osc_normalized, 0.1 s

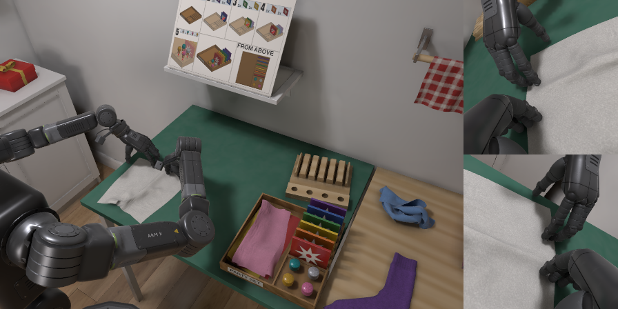R 548 -52 17, -1 -5 -100, 34 94 -5, 90, tips 15 -5 124, 21 100 125, 3 99 125, -13 99 121, -28 99 105. L 549 117 17, -1 4 -100, -34 94 4, 90, tips 15 6 124, 21 -99 126, 4 -99 124, -12 -100 122, -28 -100 105. Base. Camera -122 -721 956, 63 40 -67, 52 -86 -3

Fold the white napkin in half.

[0.000, 0.000, 0.000, 0.000, 0.000, 0.000, -0.87, 0.000, 0.000, 0.000, 0.000, 0.000, 0.000, 0.000, 0.000, 0.000, 0.000, 0.000, 0.000, 0.000, 0.000, 0.000, -0.001, -0.004, -0.005, 0.000, 0.000, 0.000, -0.89, 0.000, 0.000, 0.000, 0.000, 0.000, 0.000, -0.001, 0.008, 0.003, 0.000, 0.000, 0.000, 0.000, 0.000, 0.000, 0.000, 0.000, 0.000]
